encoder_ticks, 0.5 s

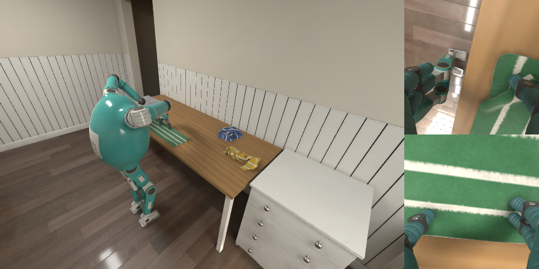R joints 98 -7 -101 42 107 -68 -35, 441 169 817, 1 0 -100, -18 98 0, 101, tips 0 -60 146, 12 59 147, -12 59 147. L joints 89 87 -116 123 -88 55 57, 275 348 830, -19 -4 -98, 97 17 -19, 101, tips 0 60 145, 12 -58 147, -12 -58 147. Torso joints 488. Base. Camera -385 -1138 1666, 62 59 -52, 71 -71 5
3163,1965,899,2521,3262,1280,1653,101,0,-60,146,12,59,147,-12,59,147,3057,3039,730,3445,1046,2676,2696,101,0,60,145,12,-58,147,-12,-58,147,488,0,0,2048

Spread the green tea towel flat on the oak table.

3162,1957,895,2509,3261,1274,1652,99,0,-60,146,12,58,147,-12,58,147,3048,3063,726,3439,1052,2677,2663,101,0,59,145,12,-59,147,-12,-59,147,488,0,0,2048
